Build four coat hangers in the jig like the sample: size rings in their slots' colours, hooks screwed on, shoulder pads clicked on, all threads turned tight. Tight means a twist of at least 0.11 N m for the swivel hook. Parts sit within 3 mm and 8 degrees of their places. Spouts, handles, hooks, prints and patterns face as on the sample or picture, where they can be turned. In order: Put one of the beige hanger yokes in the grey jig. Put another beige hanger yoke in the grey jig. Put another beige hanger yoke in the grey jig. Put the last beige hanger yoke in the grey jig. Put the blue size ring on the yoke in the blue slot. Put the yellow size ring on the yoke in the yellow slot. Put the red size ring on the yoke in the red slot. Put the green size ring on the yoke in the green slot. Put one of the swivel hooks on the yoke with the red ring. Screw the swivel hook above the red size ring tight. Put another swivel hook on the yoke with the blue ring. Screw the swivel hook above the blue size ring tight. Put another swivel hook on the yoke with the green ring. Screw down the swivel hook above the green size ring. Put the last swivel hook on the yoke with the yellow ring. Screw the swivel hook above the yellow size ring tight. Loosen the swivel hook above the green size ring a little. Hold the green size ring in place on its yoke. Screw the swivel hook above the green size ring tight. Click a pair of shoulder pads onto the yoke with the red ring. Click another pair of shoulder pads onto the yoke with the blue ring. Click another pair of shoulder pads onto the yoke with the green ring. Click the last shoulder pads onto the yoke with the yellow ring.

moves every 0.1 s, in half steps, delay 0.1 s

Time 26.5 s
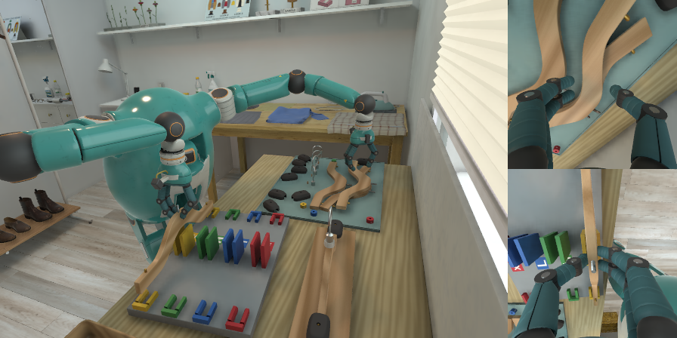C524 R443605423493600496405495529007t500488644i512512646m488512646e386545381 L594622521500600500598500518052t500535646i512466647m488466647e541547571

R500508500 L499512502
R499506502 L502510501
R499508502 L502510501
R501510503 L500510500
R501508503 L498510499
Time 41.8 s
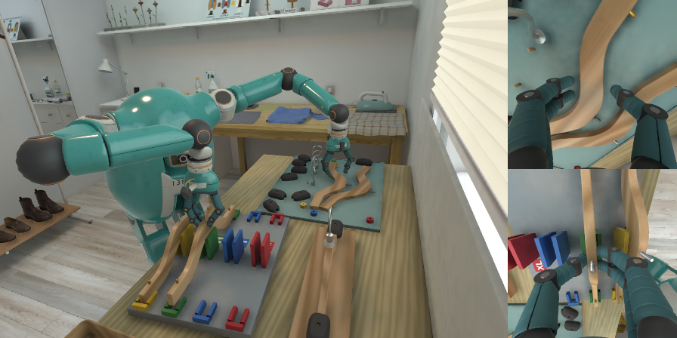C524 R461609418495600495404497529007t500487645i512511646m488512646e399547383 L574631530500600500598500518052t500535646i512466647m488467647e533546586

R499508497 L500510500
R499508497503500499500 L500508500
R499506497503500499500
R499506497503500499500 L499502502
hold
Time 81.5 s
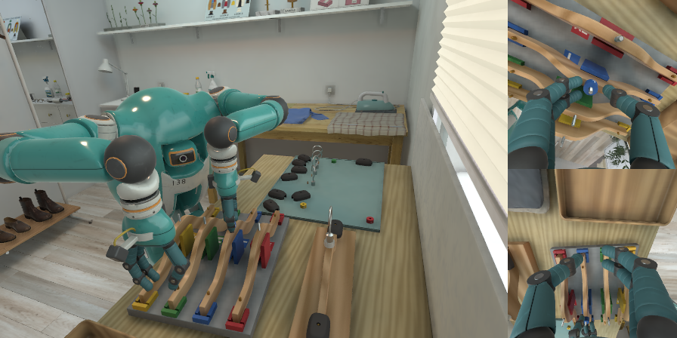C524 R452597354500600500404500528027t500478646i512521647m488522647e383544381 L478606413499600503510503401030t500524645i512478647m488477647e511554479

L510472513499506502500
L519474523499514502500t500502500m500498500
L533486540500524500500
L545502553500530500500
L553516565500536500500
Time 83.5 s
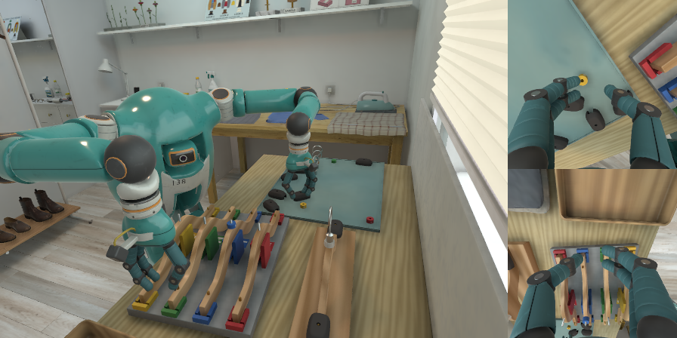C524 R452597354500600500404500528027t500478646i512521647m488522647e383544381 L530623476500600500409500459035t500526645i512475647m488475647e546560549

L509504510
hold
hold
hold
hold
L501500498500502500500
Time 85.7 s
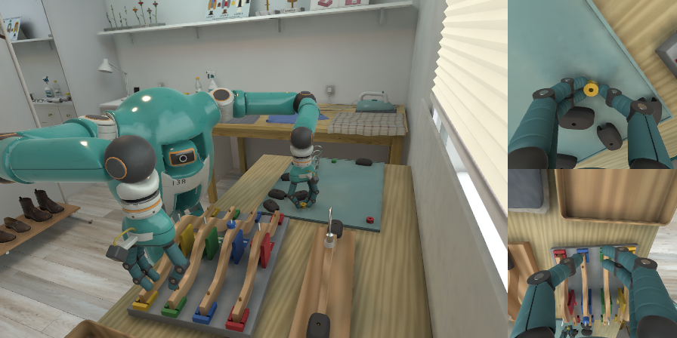C524 R452597354500600500404500528027t500478646i512521647m488522647e383544381 L532635478500600500407500464015t500517646i512485647m488484647e545565551

Lt500500499i500501500m500503500
Lt500494498i500505498m500503499
Lt500489495i500508496m500507497
Lt500485494i500510495m500509496
hold
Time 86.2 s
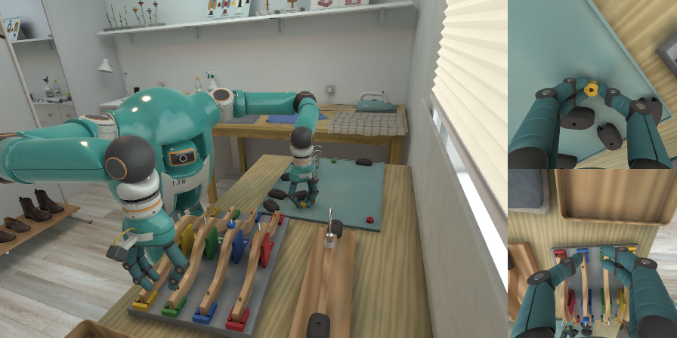C524 R452597354500600500404500528027t500478646i512521647m488522647e383544381 L532635478500600501407501464011t500515645i512487647m488487647e545565551

Lt500488495i500510496
L500492500
L498484499e502484501
L493470495500498500500
L482456491500494500500
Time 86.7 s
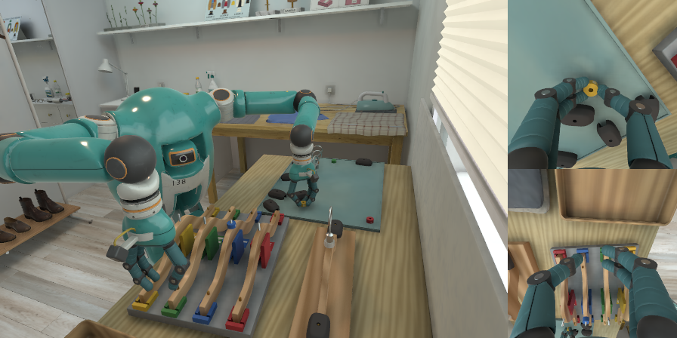C524 R452597354500600500404500528027t500478646i512521647m488522647e383545381 L532632478500600501407501463010t500515645i512487646m488487646e545564551

L469442481499488502500
L455434473499484502500
L441432465500480500500
L431432459500476500500
L423442456500472500500
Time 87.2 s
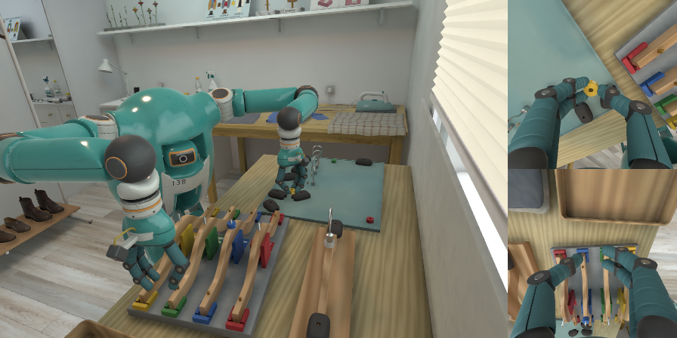C524 R452596354500600500404500528027t500478646i512521647m488522647e383545381 L520615472500600500413500450010t500515645i512487646m488487646e546559543

L419454454500470500500
L416468451499470502500e484484418
L413478449499468502500
L409484448499468502500
L407486447499468502500
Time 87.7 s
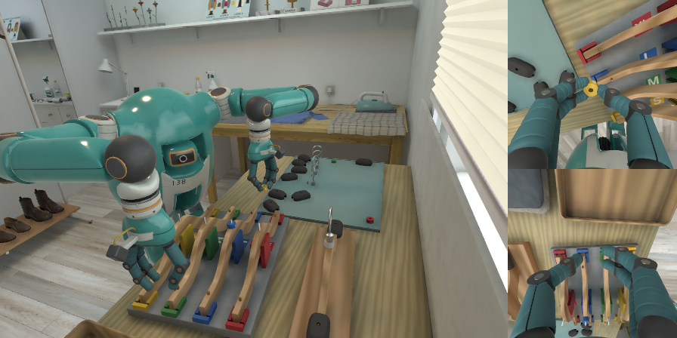C524 R452596354500600500404500528027t500478646i512521647m488522647e383545381 L497605458500600500431500428010t500515645i512487646m488487646e542554521

L407484447500466500500
L407484447500466500500
L407486447497466501500
L407486447497466501500
L409486448499466502500
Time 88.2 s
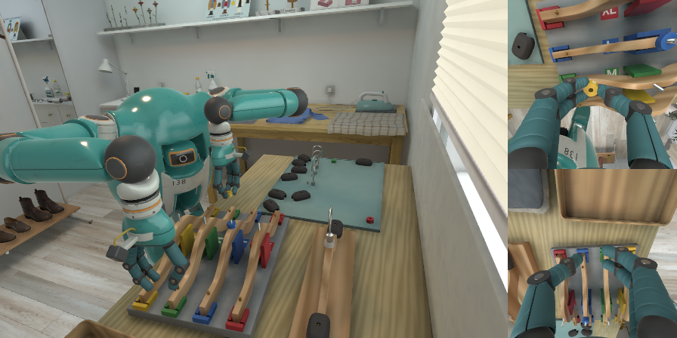C524 R452597354500600500404500528027t500478646i512521647m488522647e383545381 L472601444500600500457500410010t500515645i512487646m488487646e528552495

L409486448499468502500
L411488448500468500500
L413488449498468499500
L423492456497472501500
L437496463499478502500
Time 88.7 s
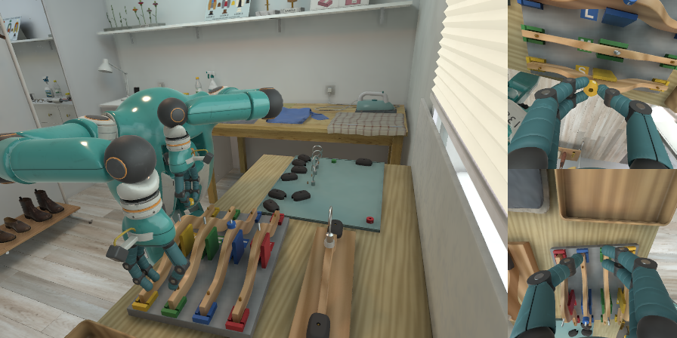C524 R452597354500600500404500528027t500478646i512521647m488522647e383545381 L447598429501600500486500401010t500515645i512487646m488487646e507547477

L458500476500484500500
L474502485498490499500
L488502493
hold
hold
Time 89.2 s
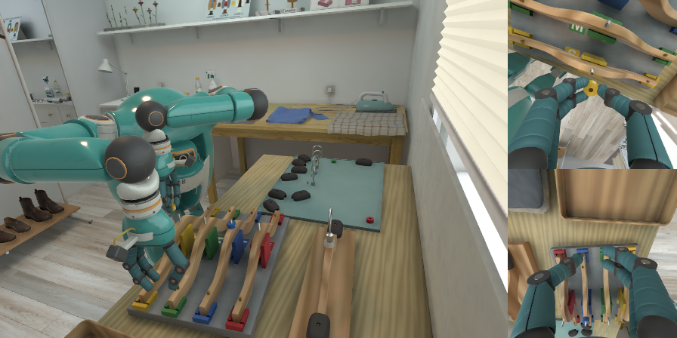C524 R452597354500600500404500528027t500478646i512521647m488522647e383545381 L438598424501600500497500400010t500515645i512487646m488487646e496546471

hold
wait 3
L502502501500498500500
L504504500502496501500
L507504499502496501500
L510506497502494501500
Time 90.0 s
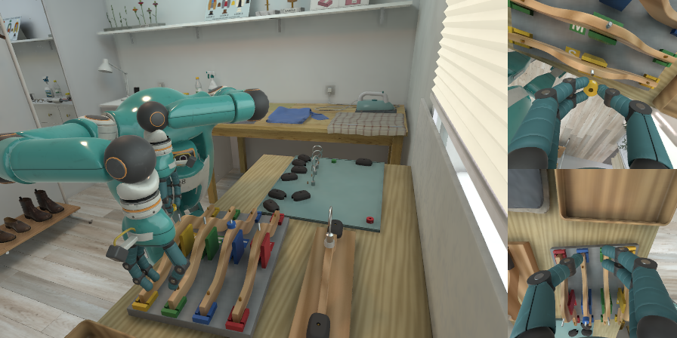C524 R452597354500600500404500528027t500478646i512521647m488522647e383545381 L439598424500600500499500400010t500515645i512487646m488487646e496547471

L512506498502494501500
L509506499502494501500
L509506499502494501500
L510506497502494501500
L509508499502496501500
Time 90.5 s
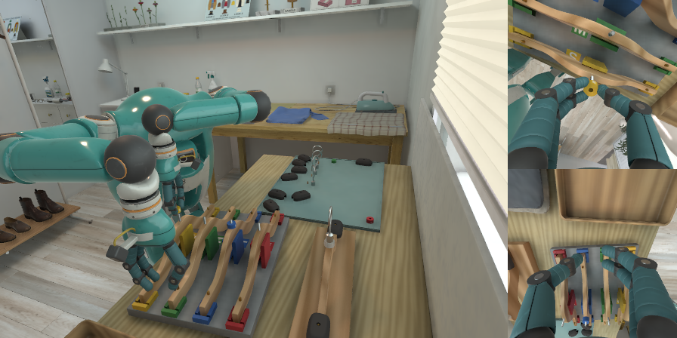C524 R452597354500600500404500528027t500478646i512521647m488522647e383545381 L442600424500600502504502400010t500515645i512487646m488487646e498548472

L504510500
L502510501500498500500
L500510500
L500510500
L500512500
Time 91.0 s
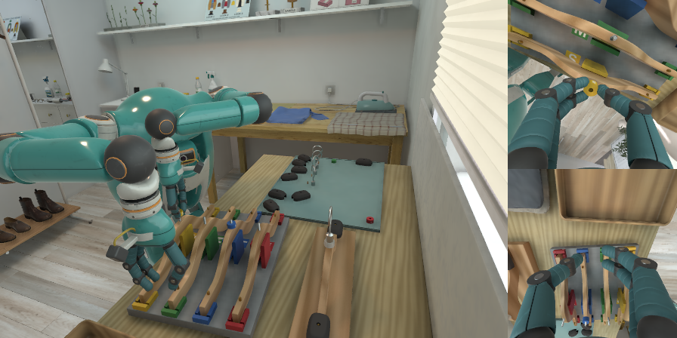C524 R452597354500600500404500528027t500478646i512521647m488522647e383545381 L443603424499600503507503400010t500515645i512487647m488487646e499549472

L500512500
L500512500
L500512500
L500510500
L500510500
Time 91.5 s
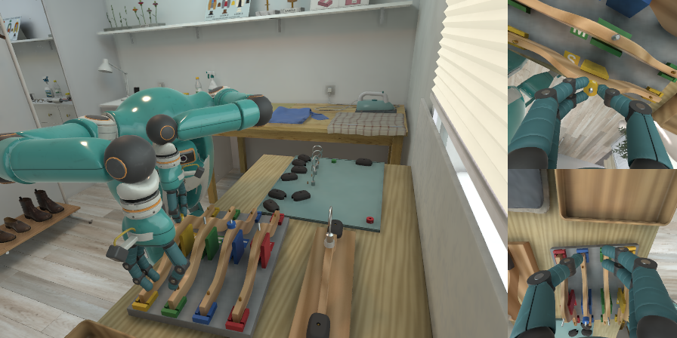C524 R452597354500600500404500528027t500478646i512521647m488522647e383545381 L443606424499600503506503400010t500514645i512487647m488487646e499551472

L500510500
hold
L500504500
hold
hold
L500500500
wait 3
Lt500493498i500507498m500505498
Lt500499500i500501500m500501500
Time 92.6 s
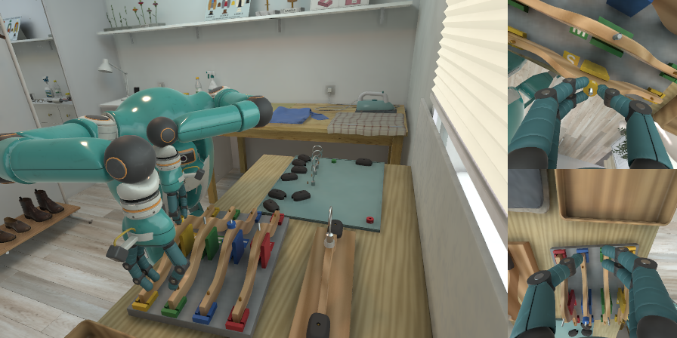C524 R452597354500600500404500528027t500478646i512521647m488522647e383545381 L443607424499600503506503400010t500514645i512487646m488487646e499552472

Lt500501500i500499500m500499500
Lt500502500i500498500m500497500
Lt500504500i500497500m500496500
Lt500507500i500493500m500493500
Lt500509500i500491499m500492500
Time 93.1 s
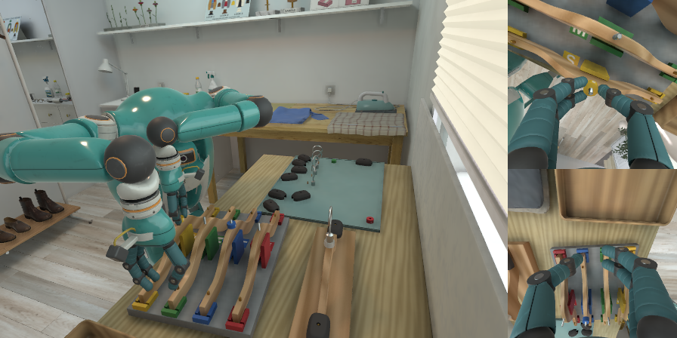C524 R452597354500600500404500528027t500478646i512521647m488522647e383545381 L443607424499600503506503400015t500517645i512485647m488484646e499552472

Lt500508500m500495500
Lt500503500i500497500
Lt500499500
hold
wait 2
L500496500
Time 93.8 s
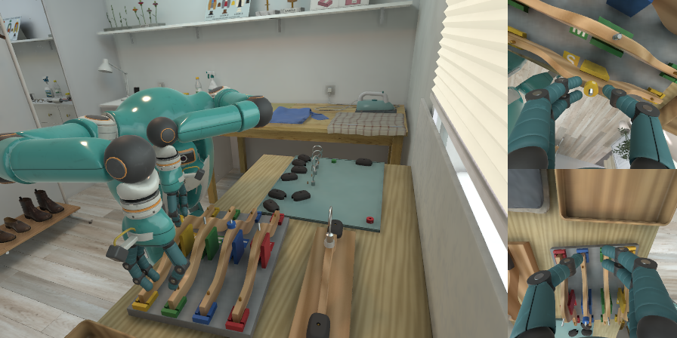C524 R452597354500600500404500528027t500478646i512521647m488522647e383545381 L443607424499600503506503400029t500524645i512477647m488478646e499552472

L500490500
L502480501
L506472500500498500500t500503500i500497500m500497500
L522470505500492500500
L539474510500484500500i500498500
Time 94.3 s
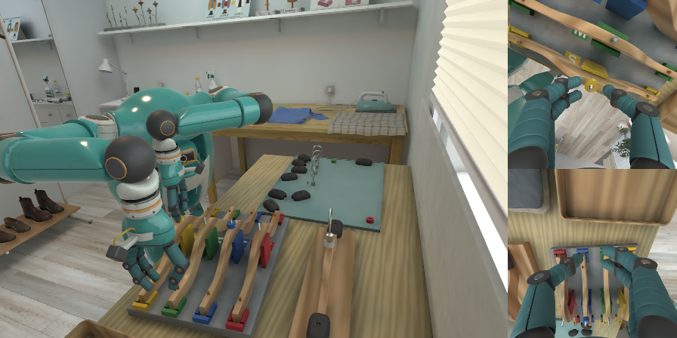C524 R452597354500600500404500528027t500478646i512521647m488522647e383545381 L444602424499600502508503400032t500525645i512476647m488476647e499550472

L562484512499474502500
L580492516500466500500
L594500519500462500500
L600506519500460500500
L604512521500458500500
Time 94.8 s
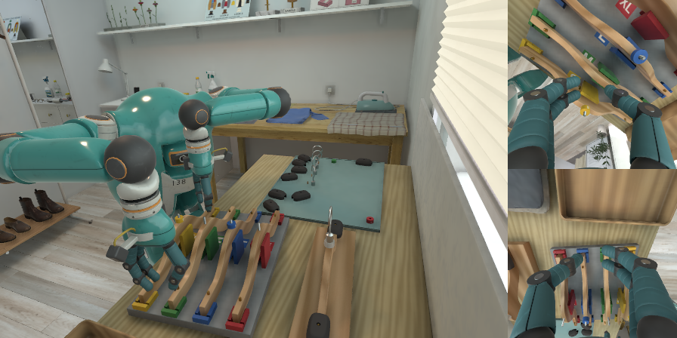C524 R452597354500600500404500528027t500478646i512521647m488522647e383545381 L464599428498600501536502407035t500526645i512475647m488475647e513548481

L604512521500458500500
L604512521500458500500
L605512519501456498500
L605512519501456498500
L606514522501458498500
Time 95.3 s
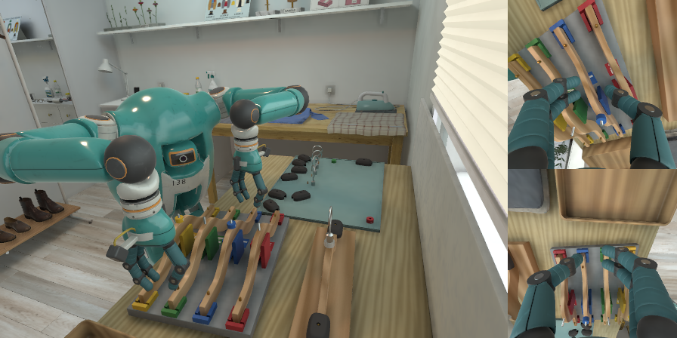C524 R452597354500600500404500528027t500478646i512521647m488522647e383545381 L493603434498600501571502429035t500526645i512475647m488475647e529550497

L606514522501458498500
L606514522500456500500
L606512522500456500500
L606512522501458498500
L606512522499456497500
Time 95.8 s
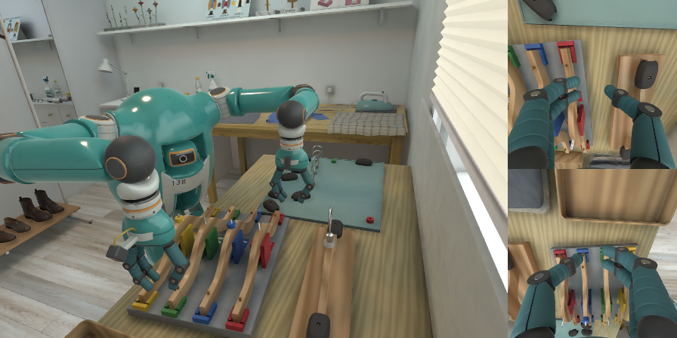C524 R452597354500600500404500528027t500478646i512521647m488522647e383545381 L522606440498600500593502464035t500526645i512475647m488475647e538552511

L604514521499456497500
L604514521501458498500
L602514520501458498500
L600518519501458498500
L598526521500460500500
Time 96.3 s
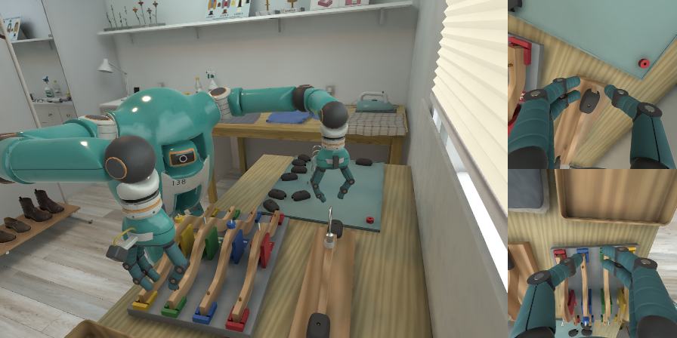C524 R452597354500600500404500528027t500478646i512521647m488522647e383545381 L551610445499600500600501505035t500526645i512475647m488475647e541554519

L592538518498462499500
L588546517499464497500
L576544516501470498500
L561540514501474498500
L544528509501482498500
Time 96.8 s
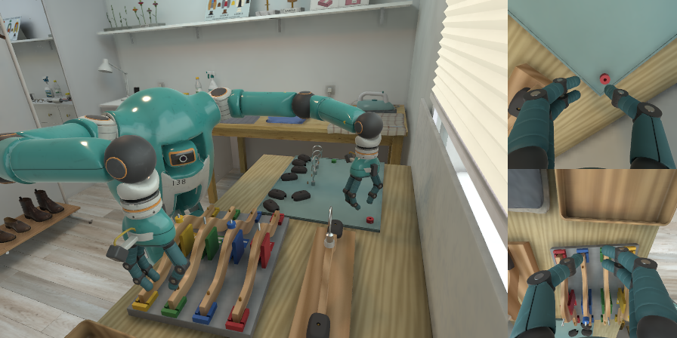C524 R452597354500600500404500528027t500478646i512521647m488522647e383545381 L574621450499600499593501537035t500526645i512475647m488475647e541559517

L526516504501490498500
L512508503
hold
L500500500
hold
L500500500500498500500
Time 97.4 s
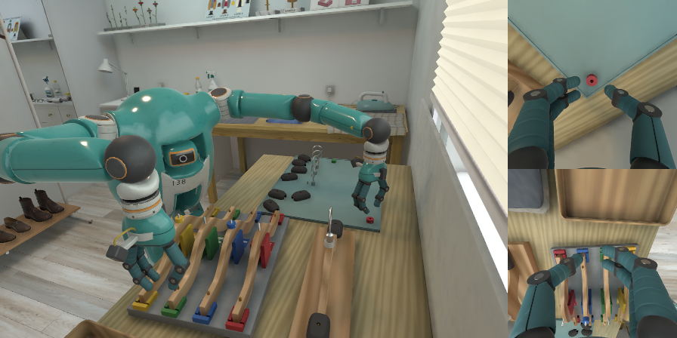C524 R452596354500600500404500528027t500478646i512521647m488522647e383545381 L580624451500600500590500544035t500526645i512475647m488475647e540562514

hold
hold
L501506498t500497500i500503500m500503500
L502514496
L502526494i500503500
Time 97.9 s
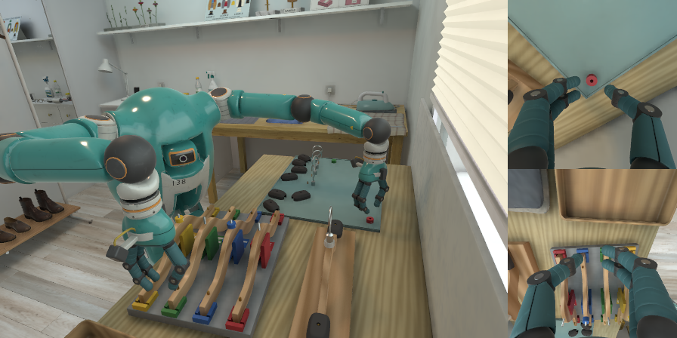C524 R452597354500600500404500528027t500478646i512521647m488522647e383545381 L580624451500600500590500544034t500526645i512475647m488475647e539562514

L502534494t500497499i500503499m500503499
L502534496t500492498i500507498m500506498
L500530500t500498500i500502500m500502500
L500520500t500502501i500498501m500498501
L500510500t500500501i500501501m500501501
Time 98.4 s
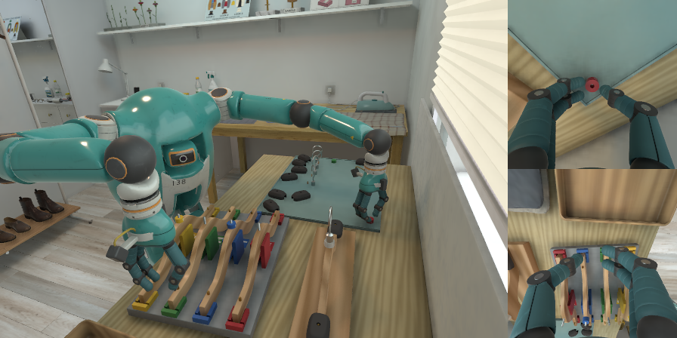C524 R452597354500600500404500528027t500478646i512521647m488522647e383545381 L580633450500600500590500544021t500519644i512481645m488481645e538566511

L500504500t500497501i500504501m500504501
L500504500i500505500
Lt500496500i500505500m500505500
L500502500t500495500i500506500m500506500
Lt500495500m500506500
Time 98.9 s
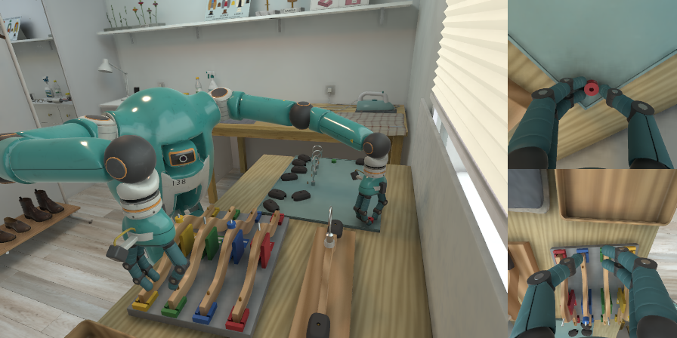C524 R452597354500600500404500528027t500478646i512521647m488522647e383545381 L580634450500600500590500544017t500517645i512484647m488484647e538567511

Lt500501500i500501500m500506500
Lt500496498i500504498m500503498
L502502501t500491496i500507497m500506497
Lt500486494i500510496m500508496
Lt500486494m500509496
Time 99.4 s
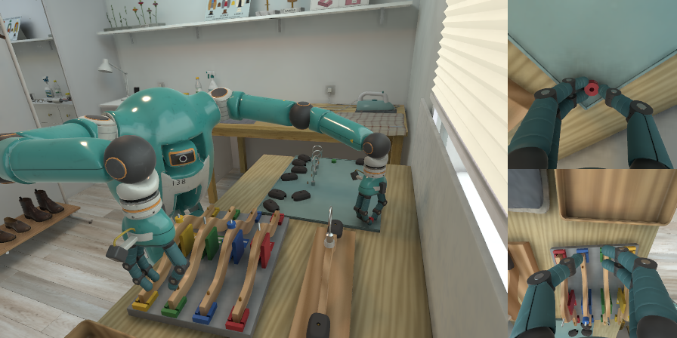C524 R452597354500600500404500528027t500478646i512521647m488522647e383545381 L580634450500600500590500544012t500516645i512487647m488487647e538567511

L500498500t500487495
L500492500i500510496
L498484499500502500500
L492474494500506500500t500488495
L480464490500512500500
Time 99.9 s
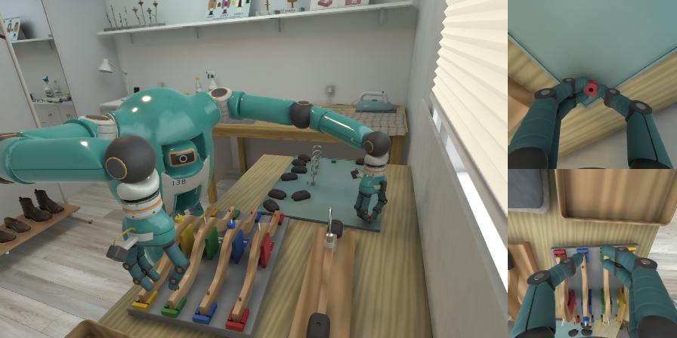C524 R452597354500600500404500528027t500478646i512521647m488522647e383545381 L580633450500600500590500544011t500514645i512487647m488487646e538566511

L464456483500522500500
L448452474499532502500
L434454466499542502500
L425456463500548500500
L421460461500550500500
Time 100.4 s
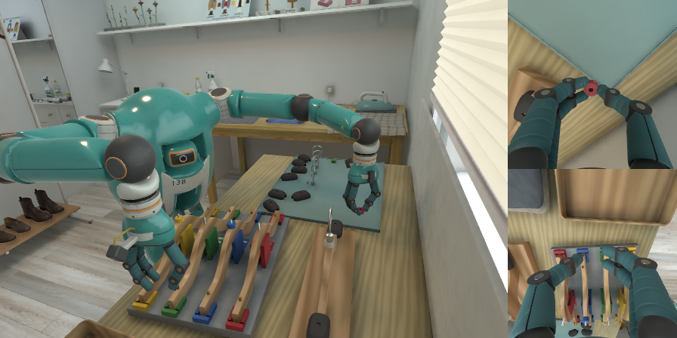C524 R452596354500600500404500528027t500478646i512521647m488522647e383545381 L569621444500600500598500520011t500515645i512487647m488487646e539560513

L418462462502550501500
L419466460502552501500
L421468461501552503500
L419472460499550502500
L420474463500550500500
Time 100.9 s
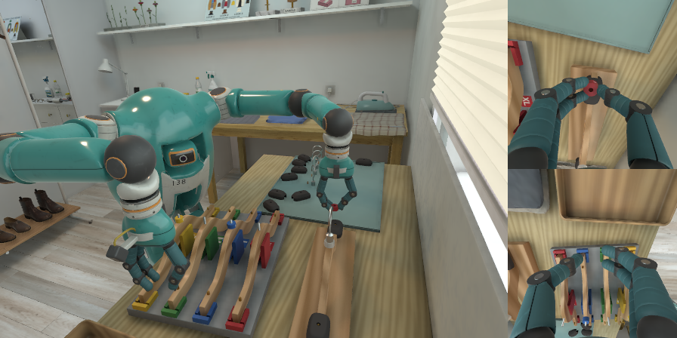C524 R452597354500600500404500528027t500478646i512521647m488522647e383545381 L546611434500600500596500471011t500515645i512487647m488487646e537555508

L420474463500550500500
L419474460500550500500
L419474460500550500500
L421476461501550503500
L421474461501550503500
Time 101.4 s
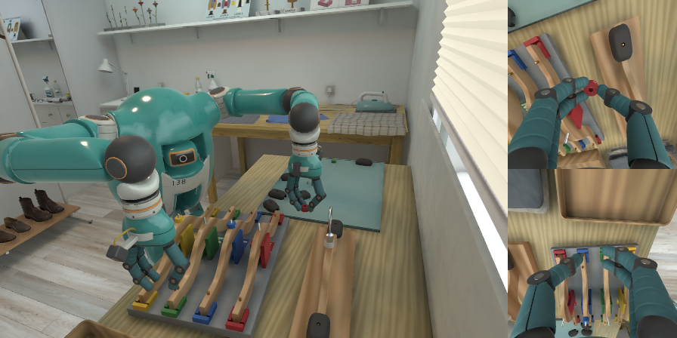C524 R452597354500600500404500528027t500478646i512521647m488522647e383545381 L524604423500600500572500430011t500515645i512487647m488487646e530552498

L418474462500550500500
L420480463498550499500
L423484462500550500500
L432492466500544500500
L440498471500536500500
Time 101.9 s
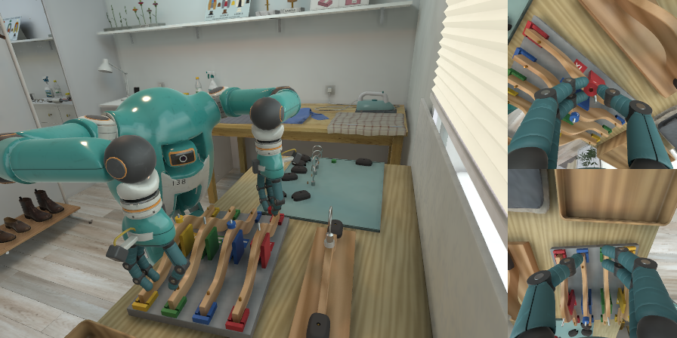C524 R452597354500600500404500528027t500478646i512521647m488522647e383545381 L502598413500600500531500405011t500515645i512487647m488487646e518549485

L458504481500526500500
L474506489500516500500
L489504495
hold
hold
